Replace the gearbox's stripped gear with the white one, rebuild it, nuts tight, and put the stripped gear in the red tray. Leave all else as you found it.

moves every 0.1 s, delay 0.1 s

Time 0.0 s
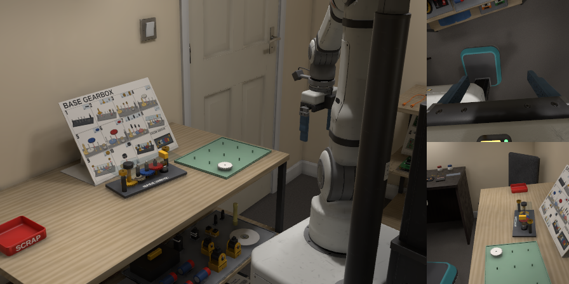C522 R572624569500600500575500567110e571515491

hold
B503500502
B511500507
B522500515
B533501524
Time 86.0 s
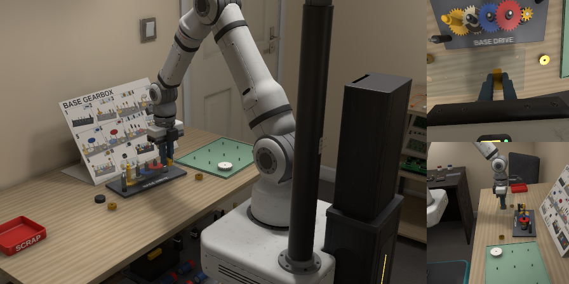C522 R463663605500600500573500568016e502533560

R510520452
R509525458
R507531467
R504533481
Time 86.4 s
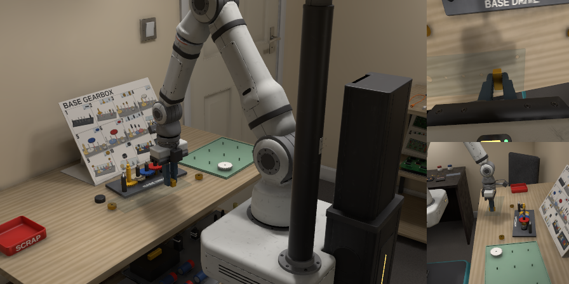C522 R467672586500600500573500568016e499532555

R502529493
R500519500
R500510501
R500504500
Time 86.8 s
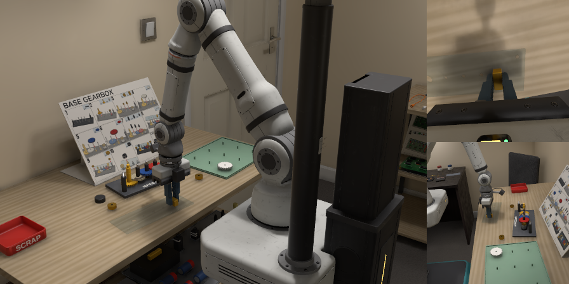C522 R468684581500600500573500568016e492538559

hold
hold
hold
R500499500500500500510
hold
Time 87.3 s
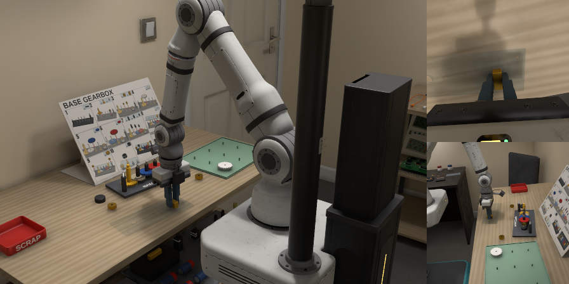C522 R468685581500600500573500568016e492539560

hold
hold
R500498500
R500493500
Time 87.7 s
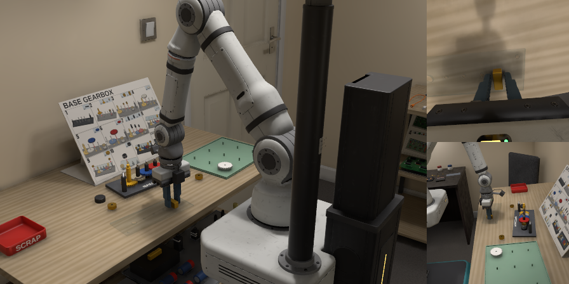C522 R468685581500600500573500568026e492539560

R500486500
R500479500
R495474506500508500500
R486471518500521500500
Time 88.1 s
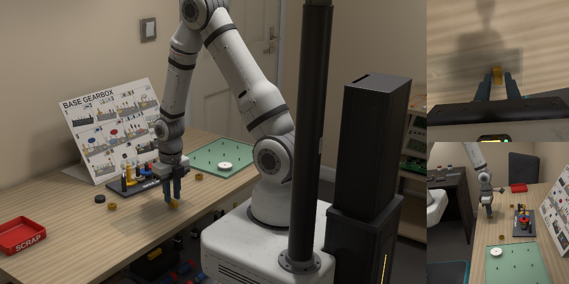C522 R468680581500600500573500568026e495535557

R476473531500534500500
R469479539500544500500
R466484542500549500500
R465485543500550500500
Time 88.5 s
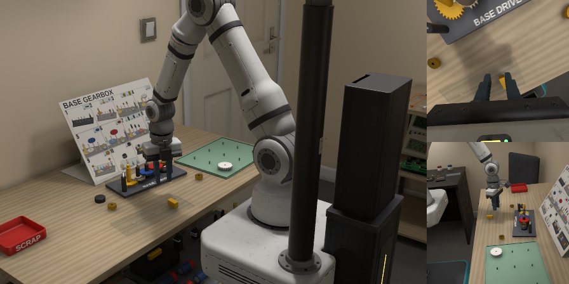C522 R459669592500600500595500530026e498534556

R465484544501550500500
R465484544501550500500
R468491540500546500500
R473502533500539500500
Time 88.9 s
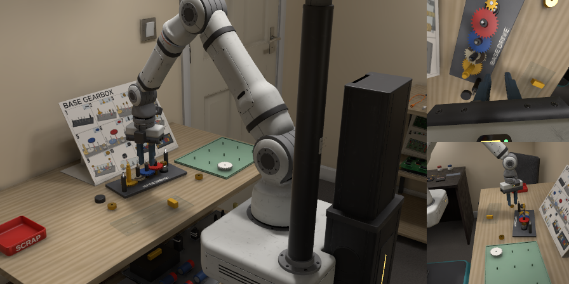C522 R444662610500600500592500460026e493540562

R482510523501527500500
R491510511501513500500
R498506502
hold
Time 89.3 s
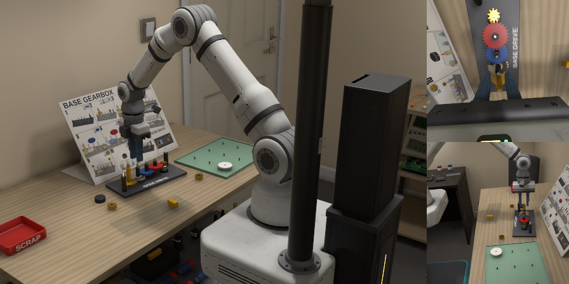C522 R436664620501600500568499427026e488548569

hold
hold
R501506500
R501513500
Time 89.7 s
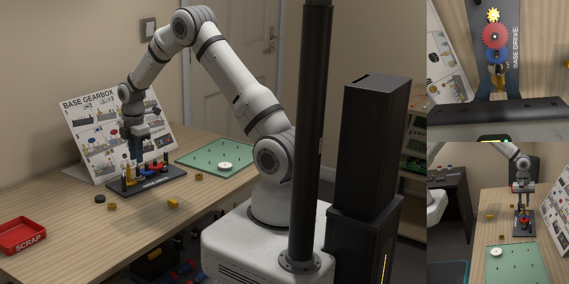C522 R436665620500600500568500427026e487548569

R501521500
R501523500
R500518499
R500510499
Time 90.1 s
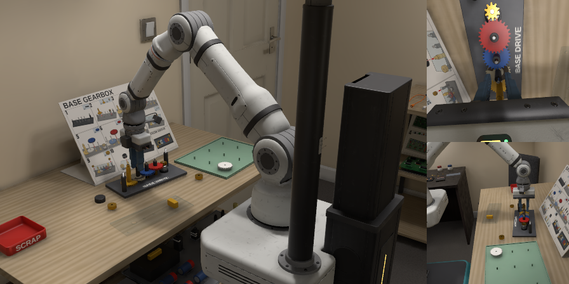C522 R436674620500600500568500427026e485552571

R500504500
hold
hold
R500500499500500500475
hold
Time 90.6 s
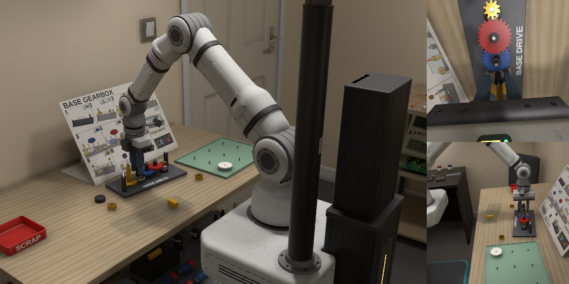C522 R436675620500600500568500427026e484554572

hold
hold
hold
hold
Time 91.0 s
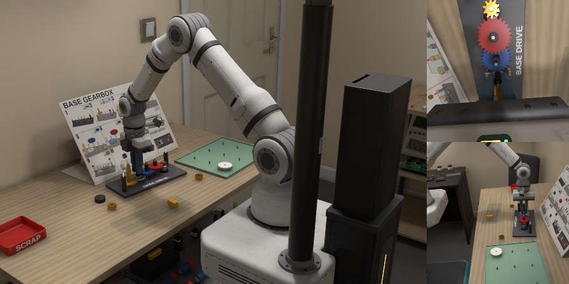C522 R436675620500600500568500427013e484554572

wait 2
R500493500
R500485500
R500477500
R500472500
R500470500
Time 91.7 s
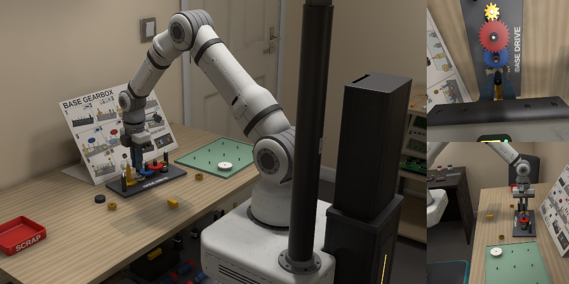C522 R436670620500600500568500427013e486551570

R502472498
R509486486
R517502473
R522518464
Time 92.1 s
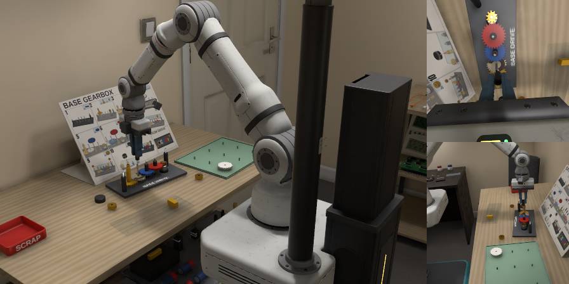C522 R438660618500600500568500427013e490544566

R524527461
R524533461
R523533463
R517533472
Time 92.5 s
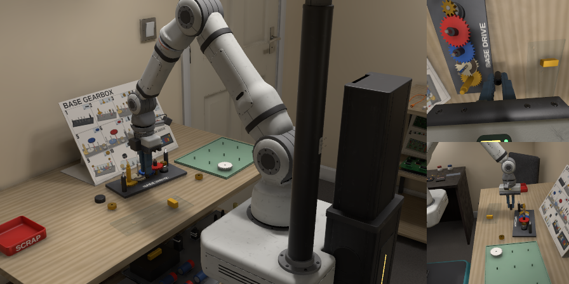C522 R447670603500600500568500427013e491541561

R511531482
R505523492
R502512497
R500504499
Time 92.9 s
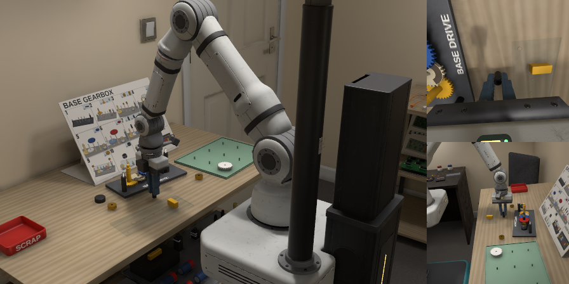C522 R452683594500600500568500427013e488544563

R500501500
hold
hold
R500501500500500500510
hold
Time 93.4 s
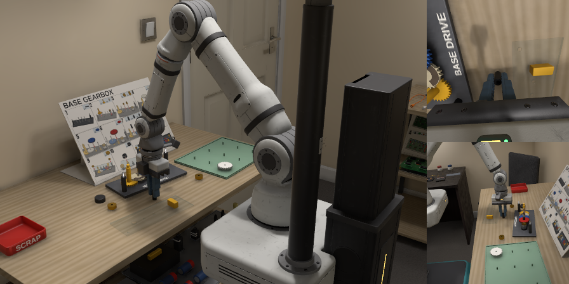C522 R452684594500600500568500427013e487544563

hold
R500499501
R500496501
R500492500
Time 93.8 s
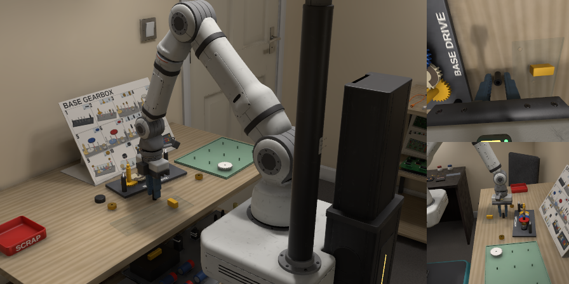C522 R452684594500600500568500427023e487545563

R500486500
R500479500
R498474507500500500504
R495470518
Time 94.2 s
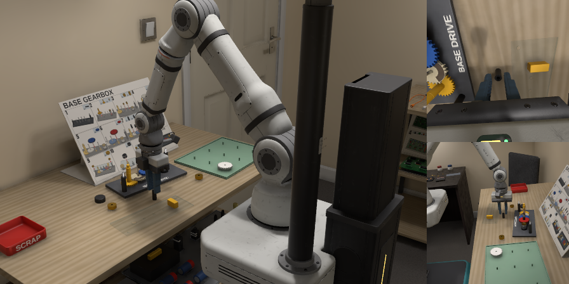C522 R452678594500600500568500427023e490541561

R491472531
R488476541
R487480546
R486481547
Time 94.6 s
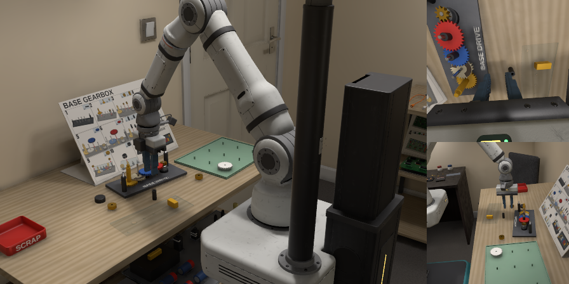C522 R449667605500600500568500427027e493539562

R487488543
R490501536
R493509525
R496510512
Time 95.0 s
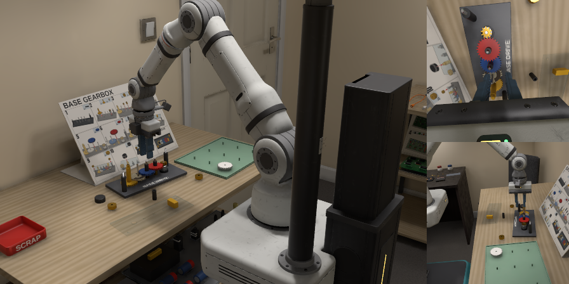C522 R444662623500600500568500427027e492545569

R499506503
hold
hold
hold
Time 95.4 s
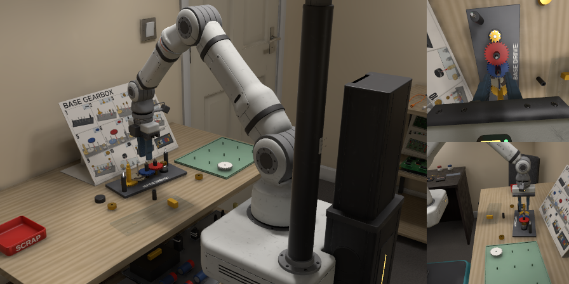C522 R443665626500600500568500427027e491549572

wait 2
R500505500
R500512500
R501519500
R501522500
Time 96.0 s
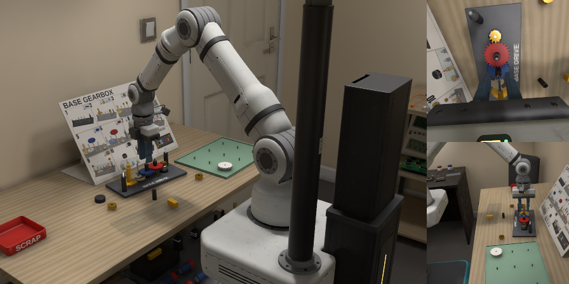C522 R443669626500600500568500427027e490550573

R500517500
R500510499
R500504499
hold
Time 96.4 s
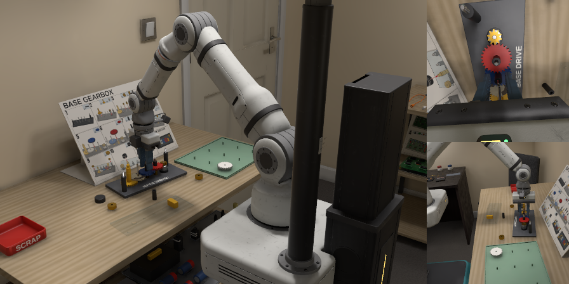C522 R443675626500600500568500427027e488553575

hold
R500500500500500500473
hold
hold
hold
